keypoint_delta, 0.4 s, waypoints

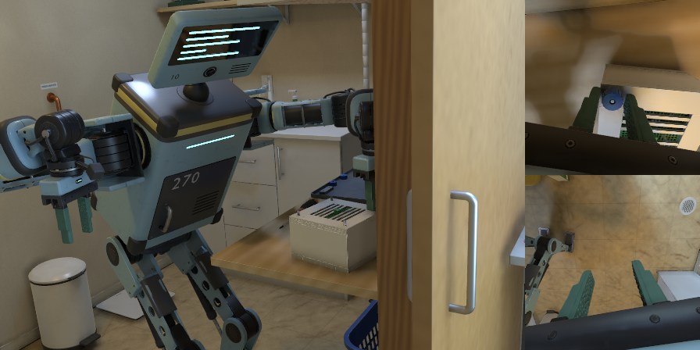R -398 370 1053, 0 100 0, -34 0 -94, 50. L 240 422 1258, 0 100 1, -77 0 -63, 32. Base. Camera 542, -2 26 97, 100 7 0

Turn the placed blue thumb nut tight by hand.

R500500500 L499500500545500481459500519 B500500500
